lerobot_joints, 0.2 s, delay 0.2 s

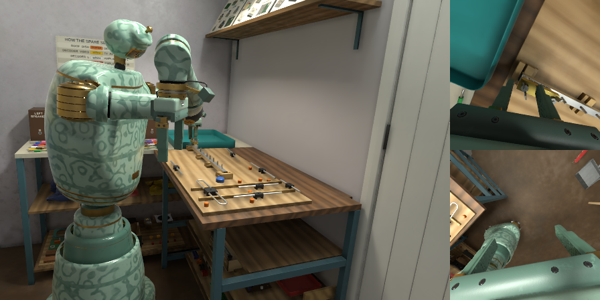R joints 97 -24 60 114 10 162 17, 412 -390 271, 0 0 -100, 0 -100 0, 110. L joints 103 118 -100 96 118 -97 51, 220 665 90, 0 0 -100, 70 -72 0, 42. Torso joints 253. Base. Camera 614 -1061 440, -11 97 -23, 99 13 6
{"right_j1.pos": 96.9, "right_j2.pos": -24.4, "right_j3.pos": 59.7, "right_j4.pos": 114.2, "right_j5.pos": 9.5, "right_j6.pos": 161.7, "right_j7.pos": 17.0, "right_grip.pos": 100, "left_j1.pos": 102.6, "left_j2.pos": 118.4, "left_j3.pos": -100.0, "left_j4.pos": 95.7, "left_j5.pos": 118.3, "left_j6.pos": -97.4, "left_j7.pos": 51.4, "left_grip.pos": 38, "t1.pos": 253.0, "forward.pos": 0.0, "left.pos": 0.0, "turn_left.pos": 0.0}

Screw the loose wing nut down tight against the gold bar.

{"right_j1.pos": 98.2, "right_j2.pos": -24.4, "right_j3.pos": 59.8, "right_j4.pos": 114.2, "right_j5.pos": 8.8, "right_j6.pos": 161.4, "right_j7.pos": 16.9, "right_grip.pos": 100, "left_j1.pos": 92.4, "left_j2.pos": 118.2, "left_j3.pos": -94.7, "left_j4.pos": 96.0, "left_j5.pos": 120.4, "left_j6.pos": -91.7, "left_j7.pos": 99.7, "left_grip.pos": 2, "t1.pos": 247.7, "forward.pos": -0.1, "left.pos": 0.2, "turn_left.pos": 0.0}
